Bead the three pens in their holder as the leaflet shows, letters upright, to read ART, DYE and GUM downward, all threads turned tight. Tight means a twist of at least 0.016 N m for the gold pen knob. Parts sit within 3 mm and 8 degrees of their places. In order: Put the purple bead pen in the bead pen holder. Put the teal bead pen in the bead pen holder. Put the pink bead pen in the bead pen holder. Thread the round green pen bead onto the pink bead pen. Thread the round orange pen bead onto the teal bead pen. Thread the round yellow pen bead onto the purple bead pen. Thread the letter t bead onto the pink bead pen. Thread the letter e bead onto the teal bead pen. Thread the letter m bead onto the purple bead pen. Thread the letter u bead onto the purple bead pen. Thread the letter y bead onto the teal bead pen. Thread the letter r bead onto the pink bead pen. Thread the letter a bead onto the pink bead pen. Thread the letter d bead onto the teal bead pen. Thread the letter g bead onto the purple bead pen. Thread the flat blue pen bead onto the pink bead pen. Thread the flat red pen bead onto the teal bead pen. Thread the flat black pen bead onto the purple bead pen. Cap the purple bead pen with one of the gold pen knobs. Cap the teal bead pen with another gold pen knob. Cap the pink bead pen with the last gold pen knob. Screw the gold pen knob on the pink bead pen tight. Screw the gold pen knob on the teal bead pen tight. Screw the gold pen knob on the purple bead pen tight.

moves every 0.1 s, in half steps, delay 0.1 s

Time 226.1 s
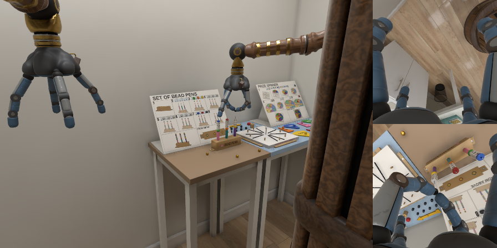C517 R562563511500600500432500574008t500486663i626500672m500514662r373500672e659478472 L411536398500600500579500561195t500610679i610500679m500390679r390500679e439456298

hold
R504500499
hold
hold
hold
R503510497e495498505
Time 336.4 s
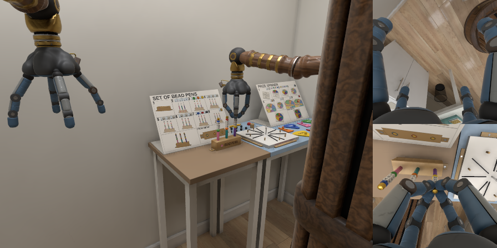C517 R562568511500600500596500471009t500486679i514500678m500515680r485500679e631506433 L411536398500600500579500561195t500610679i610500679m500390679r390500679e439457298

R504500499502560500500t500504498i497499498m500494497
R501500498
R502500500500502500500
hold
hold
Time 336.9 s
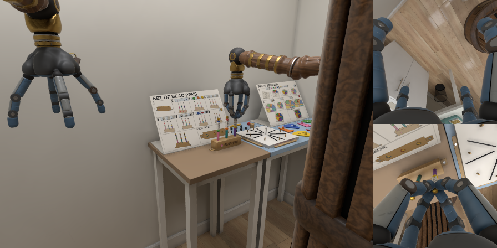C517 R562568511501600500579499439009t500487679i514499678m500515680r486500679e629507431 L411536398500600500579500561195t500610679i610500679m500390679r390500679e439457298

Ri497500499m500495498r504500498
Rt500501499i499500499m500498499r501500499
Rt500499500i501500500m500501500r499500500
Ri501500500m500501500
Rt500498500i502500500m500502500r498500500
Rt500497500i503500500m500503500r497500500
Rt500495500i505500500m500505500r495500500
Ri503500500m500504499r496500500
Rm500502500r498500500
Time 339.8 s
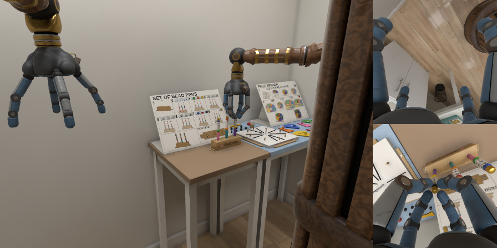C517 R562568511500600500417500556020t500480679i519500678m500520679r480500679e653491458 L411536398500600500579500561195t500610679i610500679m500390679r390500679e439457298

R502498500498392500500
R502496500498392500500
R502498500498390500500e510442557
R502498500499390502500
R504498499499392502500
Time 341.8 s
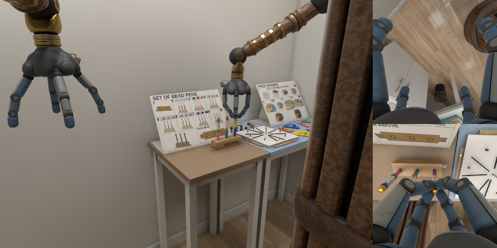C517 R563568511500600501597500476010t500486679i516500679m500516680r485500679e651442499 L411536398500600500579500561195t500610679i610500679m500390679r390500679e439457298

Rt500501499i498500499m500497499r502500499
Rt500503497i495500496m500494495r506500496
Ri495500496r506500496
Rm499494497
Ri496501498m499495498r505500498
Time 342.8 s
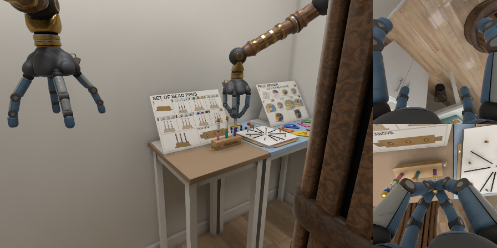C517 R562568511500600500589500454008t500487679i514500679m500515679r486500679e651444498 L411536398500600500579500561195t500610679i610500679m500390679r390500679e439456298

R504500499500604500500
R503500497500604500500
R502500500502604500500
R502500500502604500500e507544469
R502498500500604500500
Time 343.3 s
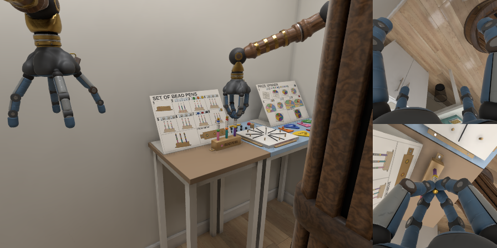C517 R562568511500600500509500400008t500487679i514500679m500515679r486500679e656457490 L411536398500600500579500561195t500610679i610500679m500390679r390500679e439457298

R502498500500602500500
R504500499500602500500
R503500497502604500500
R503500497501608498500e494552458
R501500498500608500500
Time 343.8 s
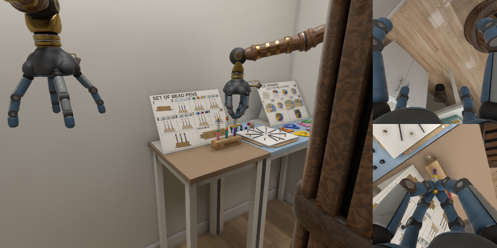C517 R563568511500600499421499439008t500487679i514500679m500515679r486500679e659471479 L411536398500600500579500561195t500610679i610500679m500390679r390500679e439456298

R502500500500608500500
R501500498502608500500
R501500498501608498500i496500498r505499497e477548450
R501500498500608500500
R502500500500608500500
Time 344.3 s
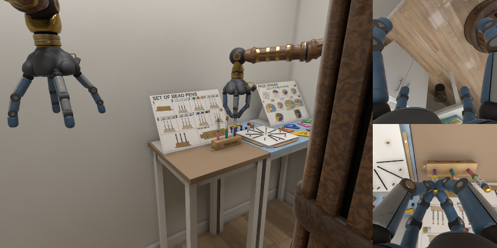C517 R562568511500600499407500537008t500487679i514500679m500515679r486500679e656486465 L411536398500600500579500561195t500610679i610500679m500390679r390500679e439456298

R502500500502608500500e467544448
R501500498501610498500
R501500498502610500500
R501500498502608500500e461530452
R501500498502608500500
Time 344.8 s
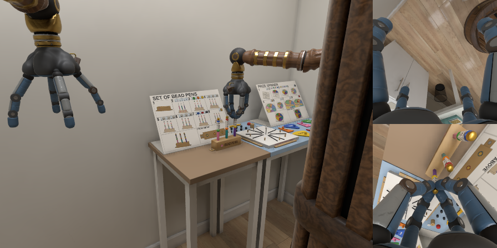C517 R562569511499600500486500599008t500487679i514500679m500515679r486500679e647498448 L411536398500600500579500561195t500610679i610500679m500390679r390500679e439457298

R502498500502608500500
R501500498500606500500e464518470
R502500500502604500500
R502498500501604498500
R501498498500604500500e476506485
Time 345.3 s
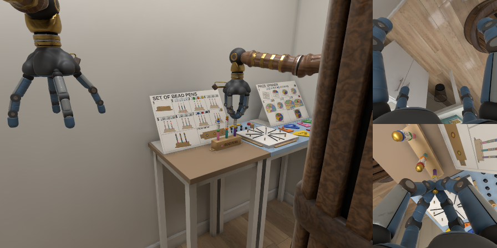C517 R562569511500600500577500563008t500487679i514499679m500515679r486500679e637504437 L411536398500600500579500561195t500610679i610500679m500390679r390500679e439457298

R502500500502602500500
R504500499502600500500
R501500498500600500500
R502498500502600500500e486502495
R502500500502594500500i496503498m496494497r505497497
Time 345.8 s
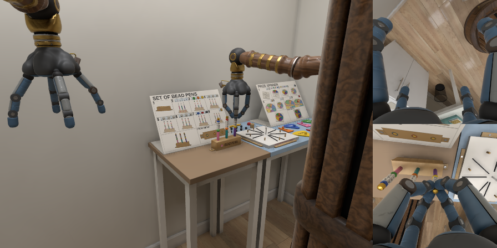C517 R562569511500600500596500471009t500487679i514498679m503515679r486501679e631506432 L411536398500600500579500561195t500610679i610500679m500390679r390500679e439456298

R504500499500560500500
R503500497500522500500
hold
hold
Rt500503499i497502499m497496498r504498498
Rt500501499i499501499m499498499r501499499
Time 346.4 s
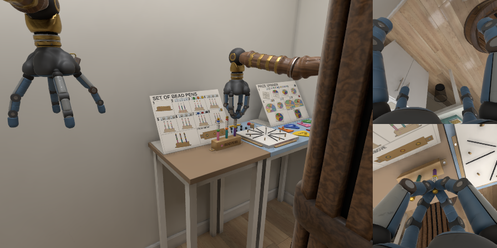C517 R562569511501600500579500439008t500487679i514499679m501514679r486501679e629507431 L411536398500600500579500561195t500610679i610500679m500390679r390500679e439456298

Rt500499500i501500500m500501500r499500500
Rt500499500i501500500r499500500
Rt500498500i502500500m500502500r498500500
R502498500t500498500i503500500m500503500r497500500
Rt500494500i505500500m500505500r495500500
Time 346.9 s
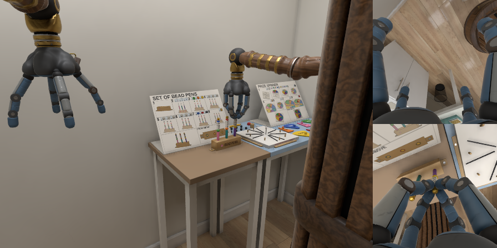C517 R562569511501600500579500439012t500485679i516499679m501516679r485501679e629507431 L411536398500600500579500561195t500610679i610500679m500390679r390500679e439456298

Ri504501500m500505500r495500500
Ri503501500m499504500
hold
Rr499499500
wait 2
R504492499500474500500
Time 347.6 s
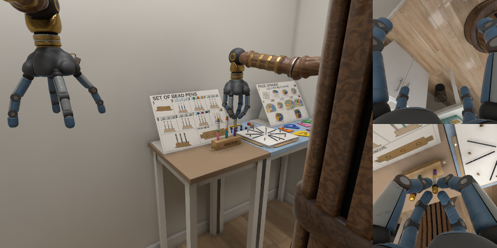C517 R562569511501600500579500439023t500479679i521499679m500521679r479500679e629507431 L411536398500600500579500561195t500610679i610500679m500390679r390500679e439456298

R504482499500446500500
R502476500500424500500e515494519
R501472498500412500500e518492524
R505472497500406500500e518492522
R505470495498404500500t500497500i503501500m500502500r497500500e519492520
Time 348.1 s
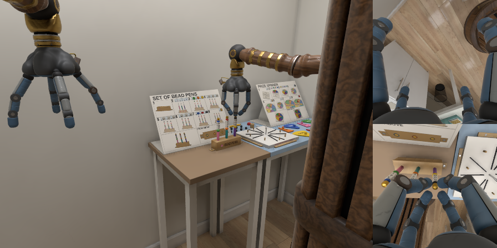C517 R562564511501600501599499488023t500479679i521499679m500522679r479500679e632506434 L411536398500600500579500561195t500610679i610500679m500390679r390500679e439457298

R509470485498406500500t500492500i508501500m500508500r492500500e522496513
R512470474498406500500t500487500i514500501m500513500r486500501e523498503
R517470467500406500500e525500494
R519470460500406500500i508500500r492500500e527500491
R521470458498406499500e530500495
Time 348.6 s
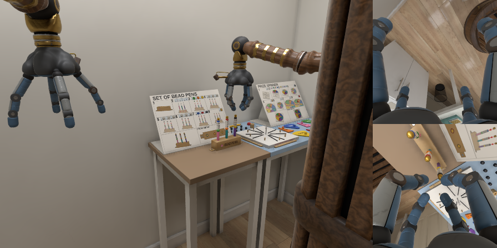C517 R564556506500600501570499571044t500468679i532500679m500532679r468500679e638506433 L411536398500600500579500561195t500610679i610500679m500390679r390500679e439456298

R519470458498406499500e536496504
R519470460498406499500e544490512
R521470462498406499500e553484524
R521472460498406499500e560478535
R520472462498412499500e565468548
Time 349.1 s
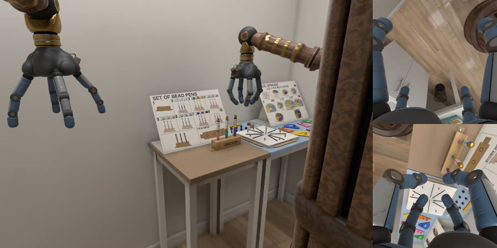C517 R569548495499600501487499599049t500466679i535500679m500535679r465500679e649504433 L411536398500600500579500561195t500610679i610500679m500390679r390500679e439456298

R517476469498426500500e570454565
R513482476498444500500e564446577
R509490487496470499500e536462553
Re508486523
hold
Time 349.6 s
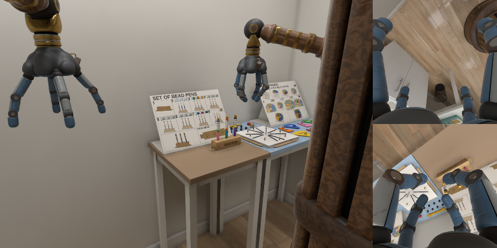C517 R572542488500600501432499574049t500466679i535500679m500535679r465500679e666494447 L411536398500600500579500561195t500610679i610500679m500390679r390500679e439457298

hold
hold
hold
hold
hold
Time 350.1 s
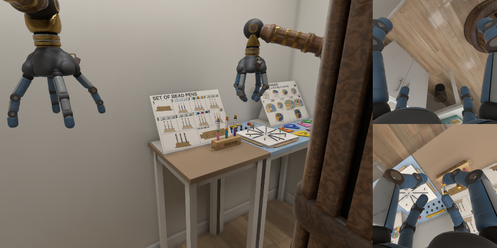C517 R572542488500600500432500574049t500466679i535500679m500535679r465500679e666494447 L411536398500600500579500561195t500610679i610500679m500390679r390500679e439457298

hold
hold
hold
hold
hold
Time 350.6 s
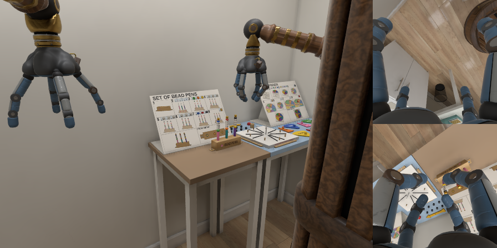C517 R572542488500600500433500574049t500466679i535500679m500535679r465500679e666494447 L411536398500600500579500561195t500610679i610500679m500390679r390500679e439457298

hold
hold
hold
hold
hold
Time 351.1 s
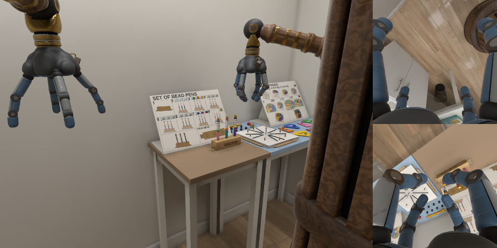C517 R572542488500600500433500574049t500466679i535500679m500535679r465500679e666494447 L411536398500600500579500561195t500610679i610500679m500390679r390500679e439457298

done
